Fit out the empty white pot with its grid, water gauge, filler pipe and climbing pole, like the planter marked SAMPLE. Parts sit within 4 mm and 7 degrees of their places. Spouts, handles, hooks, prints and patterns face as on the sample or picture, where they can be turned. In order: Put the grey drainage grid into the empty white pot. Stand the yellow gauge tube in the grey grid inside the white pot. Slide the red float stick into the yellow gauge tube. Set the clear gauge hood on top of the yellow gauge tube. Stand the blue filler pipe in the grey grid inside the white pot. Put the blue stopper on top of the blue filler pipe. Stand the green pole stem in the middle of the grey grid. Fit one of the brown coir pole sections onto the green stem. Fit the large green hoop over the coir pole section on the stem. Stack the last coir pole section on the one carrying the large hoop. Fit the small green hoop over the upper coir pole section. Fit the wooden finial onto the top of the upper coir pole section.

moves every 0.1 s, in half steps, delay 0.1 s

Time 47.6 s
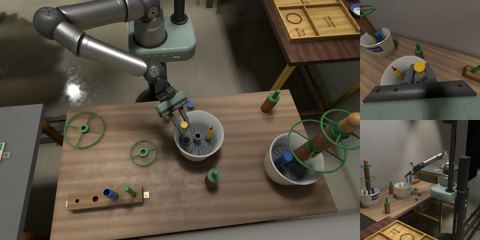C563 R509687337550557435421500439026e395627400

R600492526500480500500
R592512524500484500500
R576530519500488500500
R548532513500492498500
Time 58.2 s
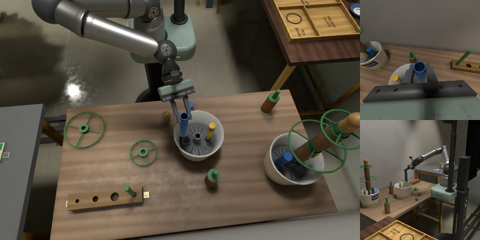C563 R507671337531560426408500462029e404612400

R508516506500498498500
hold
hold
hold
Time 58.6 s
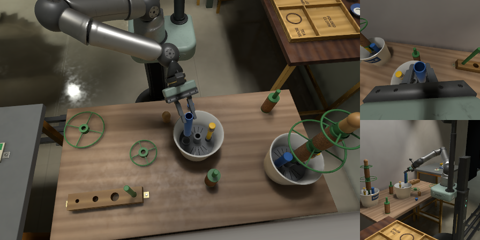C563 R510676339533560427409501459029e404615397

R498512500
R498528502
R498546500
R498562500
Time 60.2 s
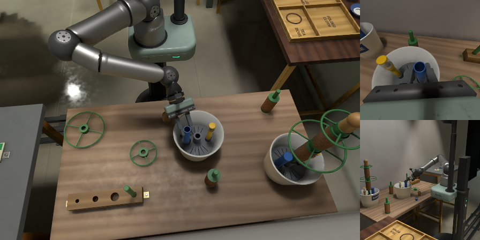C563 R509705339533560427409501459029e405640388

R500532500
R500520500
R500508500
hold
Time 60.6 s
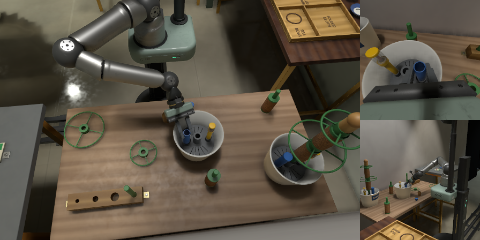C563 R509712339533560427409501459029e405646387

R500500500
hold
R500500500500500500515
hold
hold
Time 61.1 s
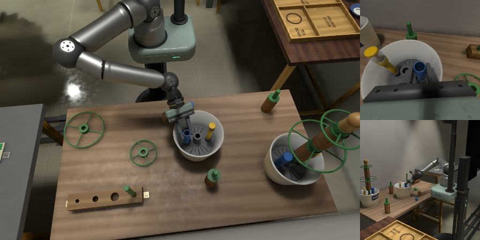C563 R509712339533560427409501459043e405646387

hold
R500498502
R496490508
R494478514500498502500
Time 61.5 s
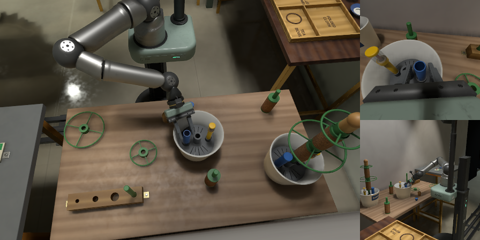C563 R509712339533560427409501459044e405646387

R492470520500494502500
R492468524500488500500
R494472522502478500500
R498480520502468502503
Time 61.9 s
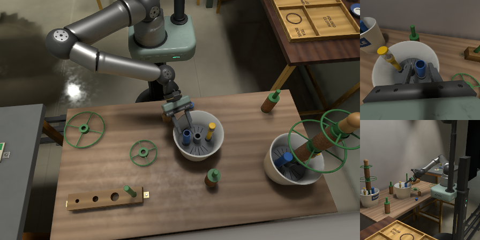C563 R507706344538560430412500452044e401639390

R498486522502464502500
R496488524502464502500
R494488526500464502500
R491490530500464502504
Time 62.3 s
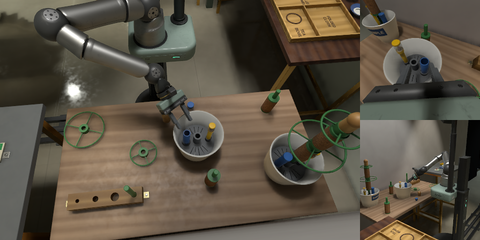C563 R507702349554562443428499431047e396628399

R487492534502464502500
R485494540502462502500
R485500548502462502500
R485506556502464500506
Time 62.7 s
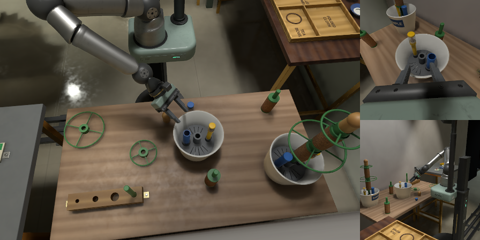C563 R504701357567563461450498413051e395615408

R487518566502464502500
R489532574502464502500
R499550580502464502500
R507564580502464502500
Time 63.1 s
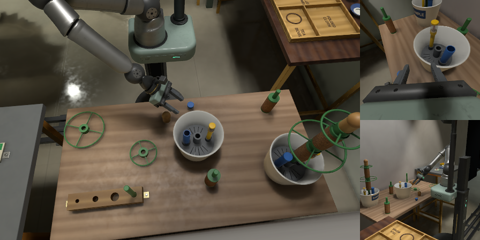C563 R501706372574564481476499403057e395609413

R519574572502464502500
R527578564502464502503
R529572552500466504500
R527562540500472504500
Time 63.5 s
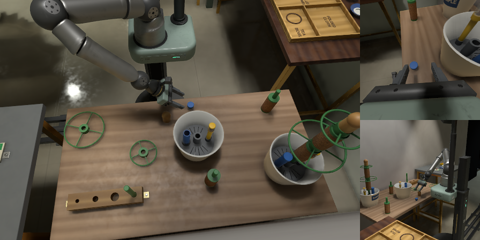C563 R505723388576565502504499400060e397619402

R522546524502480502500
R514528512502488500500
R506512506
hold
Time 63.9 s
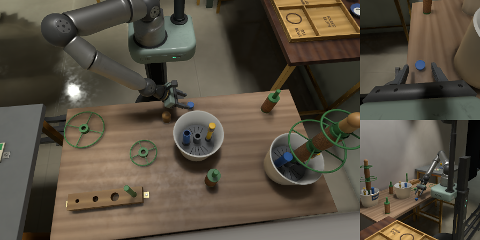C563 R510731393574566513517500401060e404626392

R500500500500500502500
hold
hold
R506510500
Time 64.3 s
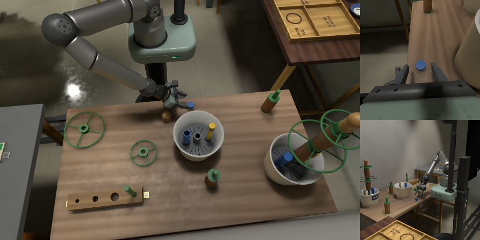C563 R510732393574566513517500401060e405626391

R514522500500500500497
R522534502
R528542504500500500493
R524536502
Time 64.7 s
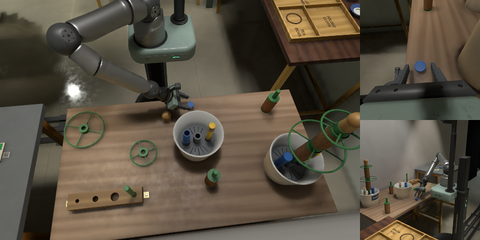C563 R513737394574566513517500402050e407632388

R516524502
R506512502
hold
hold
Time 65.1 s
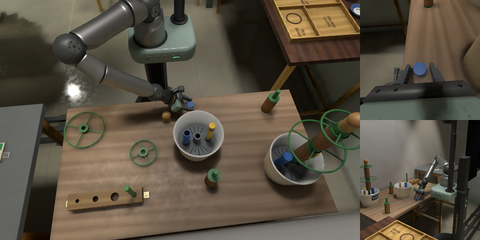C563 R516742394574566513517500402050e409639385

R500500500500500500460
R500500500500500500460
R500500500500500500460
R500500500500500500490
R500500500500500500490
R500500500500500500490
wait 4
R500486500
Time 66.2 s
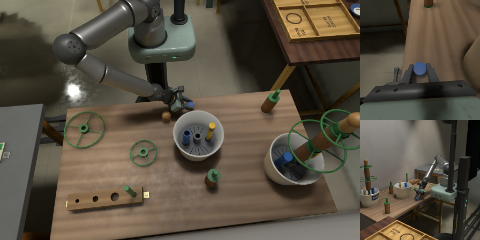C563 R516742394574566513517500402033e409639385

R500468498500502500500
R500446490500508500500
R498426482500514500500
R496412472500520500500
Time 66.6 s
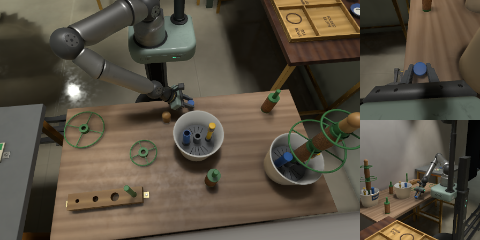C563 R516735393574567511515500401033e408633387

R497406462500522498500
R497406452500524498500
R495410446500528498500
R493416438500532498500
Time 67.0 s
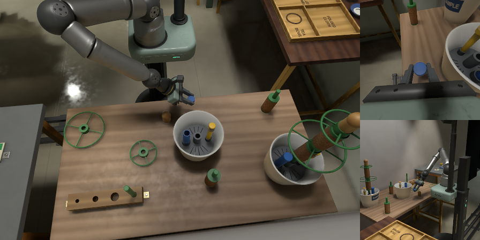C563 R516715385575567499498500400033e406615396

R491422430500534500500
R491436426500536500500
R491452426498536498500
R491468426498536498500
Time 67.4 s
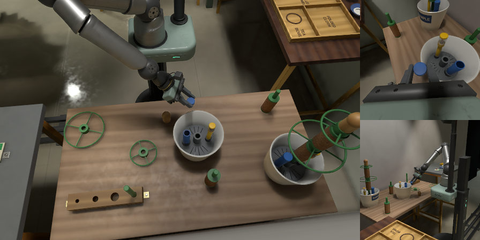C563 R514698370572567480472500404033e407601406

R491480426500536500500
R491494426500536500500
R491506428500534500500e505526470
R491520432500532500500e505536462
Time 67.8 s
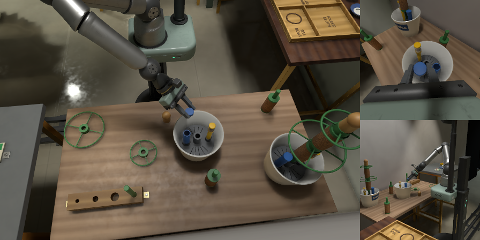C563 R512693354564566461447501415033e407601406

R493530440500530500500
R493528458500522500500
R494520478498512502500
R498512492
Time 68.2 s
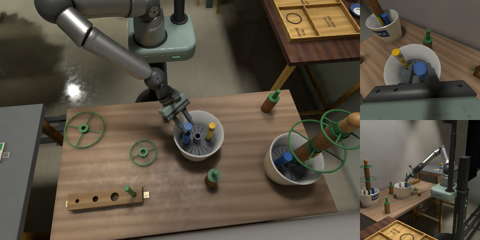C563 R510698341554566448430501428033e407610398

R500504498500502500500
hold
hold
R500506500
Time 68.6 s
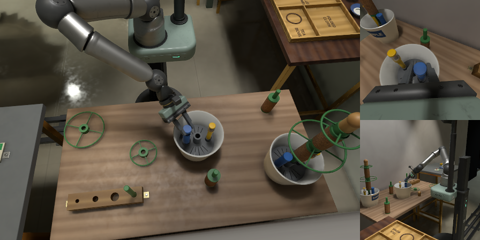C563 R510700339552566446428500430033e407612397

R500514500
R500516500
R500516500
R500518500
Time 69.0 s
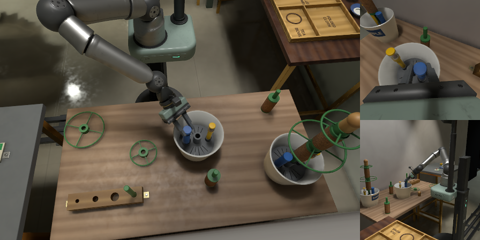C563 R510702339552566447428500430033e406615395

R500520500
R500522500
R500526498
R500528498500500498500
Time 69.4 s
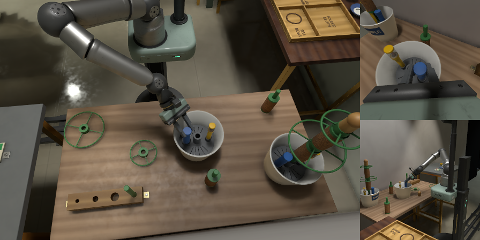C563 R510705339553566446428500430033e405619394

R500530498
R500524498
hold
R500516498
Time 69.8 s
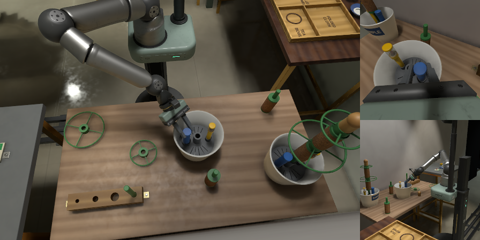C563 R510707339554564445429500430033e403624394

R500512500504500504500
R500508500
R500506500504500504500
hold
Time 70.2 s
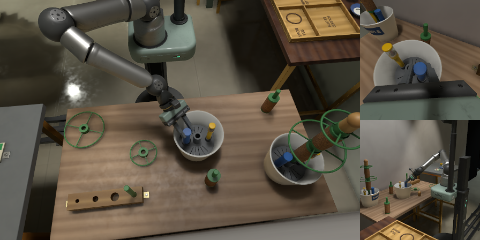C563 R510707339554565446429500430033e404623394

R500504500
hold
hold
hold
R498502500502500502515
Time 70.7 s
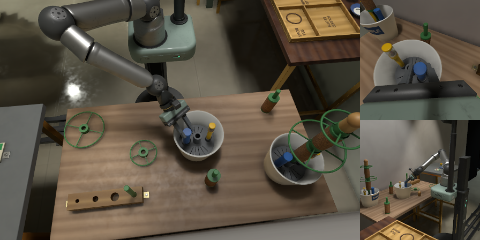C563 R510707339553565446429500430033e405622394

hold
hold
R502500500500500500500
R500498502
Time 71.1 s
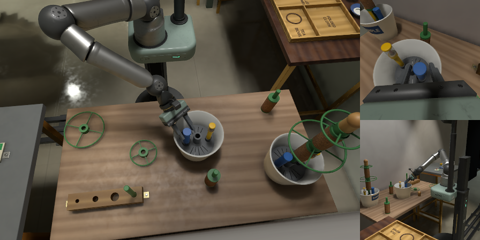C563 R510707339553566447429501430048e405621393

R496490506
R490480510
R482466514500502500500
R472452512498506500500
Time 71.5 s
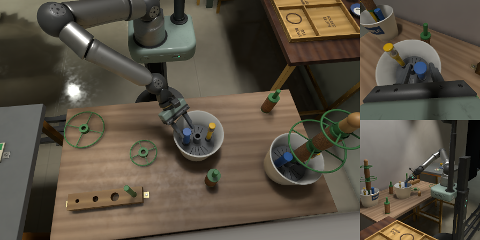C563 R509705340553566447429501430048e404618395

R454448499498514500500
R438448479498520500500
R429452461496526498500
R423458449494528498497
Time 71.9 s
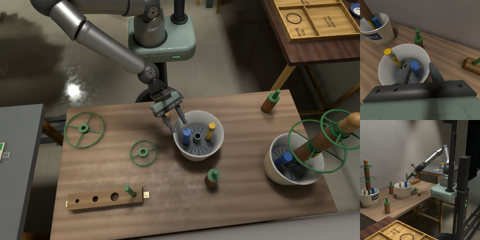C563 R499693340547565441422500437048e401607406

R423468439494528498500
R425476433496530498500
R427484427496530498500
R429490423494528500500
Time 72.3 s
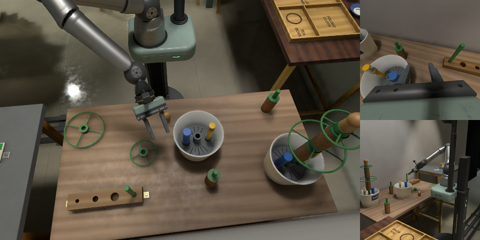C563 R482686327534562429410499456045e399603413

R431500419494528500500
R437506419496528498500
R441514417496528498500
R447522419494528498500
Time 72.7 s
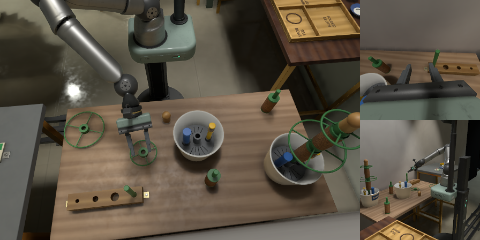C563 R467685309518559422403499477045e398607410

R457528427496526500500e503556456
R469530439496522500500e507552460
R483526458496514500500
R492518476498508500500
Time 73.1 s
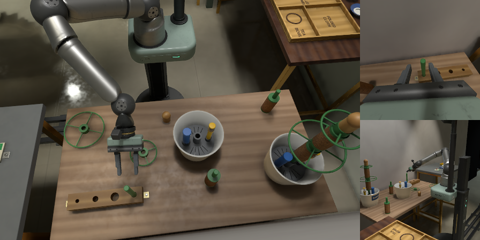C563 R457691293503557418400500496045e399618401

R496508490
hold
hold
hold
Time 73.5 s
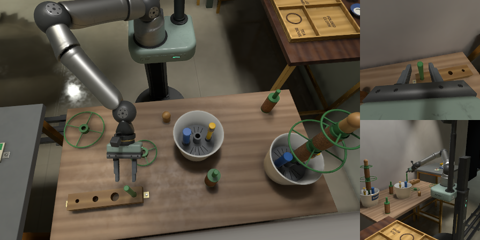C563 R456693289500556417400500499045e400621398

R500508494
R500518484500500500496
R500530474
R501538470500500500494
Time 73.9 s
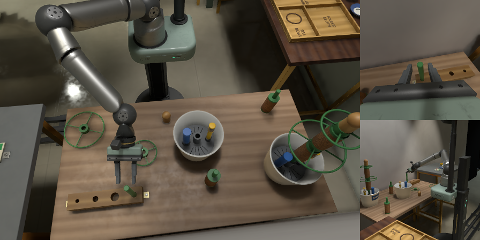C563 R456696287500556417400500499041e401623397

R500534474
R500522482
R500510492
hold
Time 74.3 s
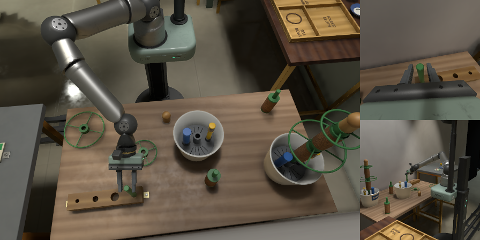C563 R456702282501556417400500499035e403629392

hold
R500500500500500500465
hold
hold
hold
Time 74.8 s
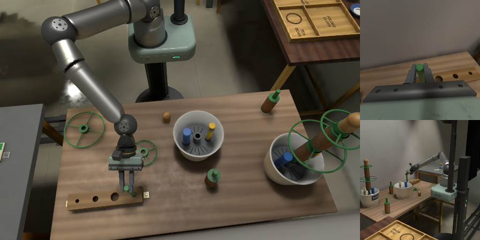C563 R456702282500556417400500499018e403630392

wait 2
R500486500
R500470500
R500452502
R504438504
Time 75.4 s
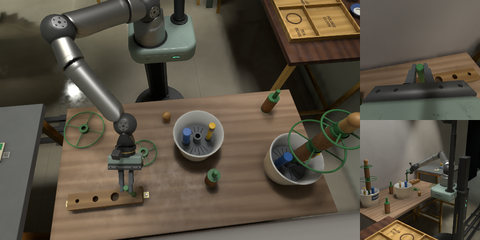C563 R456699282501556417400500499018e403627393

R518432514500496500500
R534432527500490500500
R549430539500486500500e506444528
R561430547500484500500e509442530
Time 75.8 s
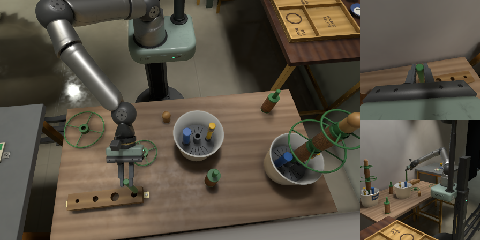C563 R459687284502556417400500497018e405614397

R569434549500484500500
R575440551500482500500
R577444553500480500500
R579450555500480500500
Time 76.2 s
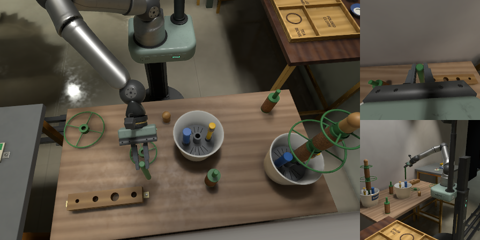C563 R475670296514556418401500483018e409601404

R581456557500480500500
R583460559500480500500e522464520
R583464563500480500500e520468518
R583470565500480500500e522470516
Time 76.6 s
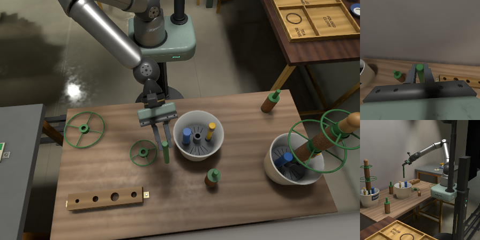C563 R493660309526556421405499468018e414591409

R581476569500478500500e520474516
R579482573502478500500e516478514
R573494579502478498500e510488506
R565510581500480498500
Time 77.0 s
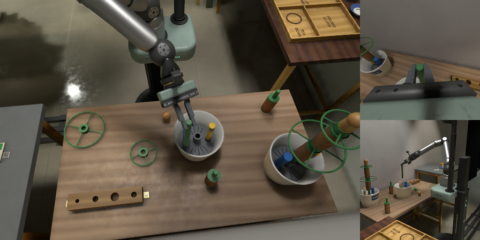C563 R511654325538556427411499453018e418585413

R545534567500484500500
R527552548500488500500
R514548526500492500500
R504534510
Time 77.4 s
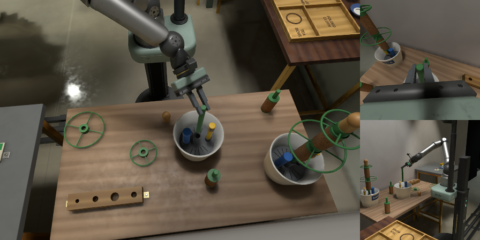C563 R521661340547556432418500443018e417589408

R500520502
hold
hold
hold
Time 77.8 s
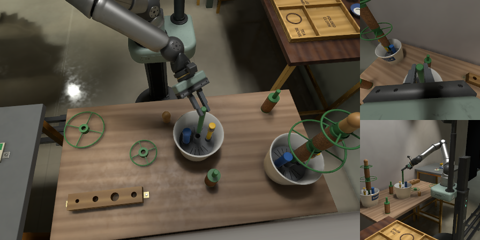C563 R522666341548556433419500442018e416593405

R498512498
R498528498
R498544498
R500550500
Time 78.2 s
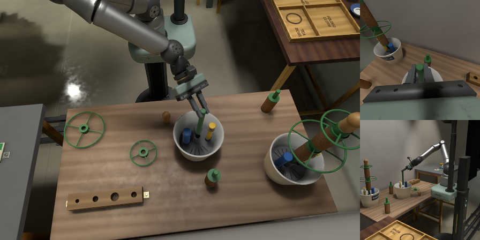C563 R522670341548556433419500442018e415596402

R500540500
R498526500
R500522502
R500524500
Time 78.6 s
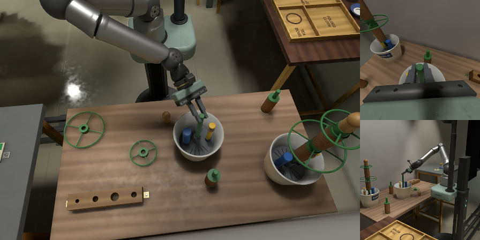C563 R522678341548556433419500442018e414604397

R500528500
R500528500
R500532500
R500534500
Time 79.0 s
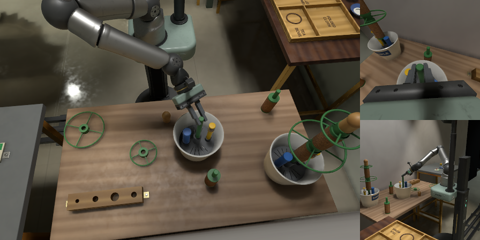C563 R522684341548556433419500442018e414610393

R500534500
R500530500
R500526500
R500522500
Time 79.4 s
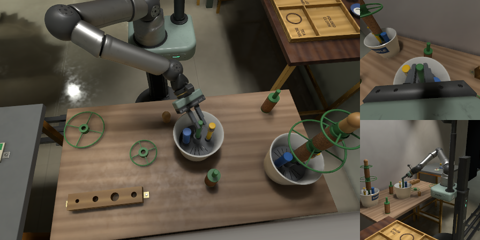C563 R522691341548556433419500442018e413617389

R500524500
R500530500
R500536498
R498542498
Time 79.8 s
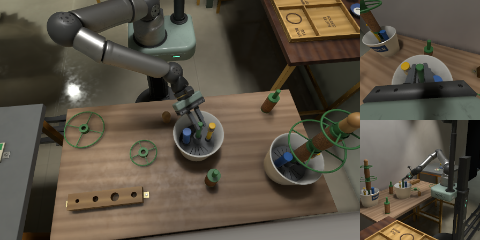C563 R522695341549555432419500441018e413622387

R498544498
R500544496
R500540496502502500500
R500534496500502500500
